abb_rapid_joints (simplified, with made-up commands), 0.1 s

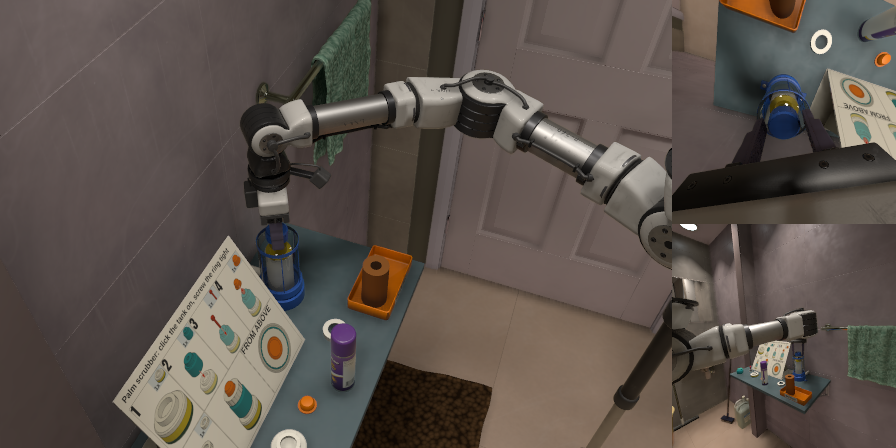R joints 30 96 -90 68 -84 93 -168, 868 49 178, -2 0 -100, -44 90 1, 50. Torso joints 626. Camera 514 788 1037, 22 -66 -72, -95 -31 0
MoveAbsJ [29.9,96.0,-90.0,68.1,-83.7,92.8,-167.9], v10, fine, tool0;
g_MoveTo 50.5;
Set_torso [625.9];

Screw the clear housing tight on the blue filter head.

MoveAbsJ [29.8,96.0,-90.0,68.1,-83.7,92.8,-167.9], v10, fine, tool0;
g_MoveTo 10.5;
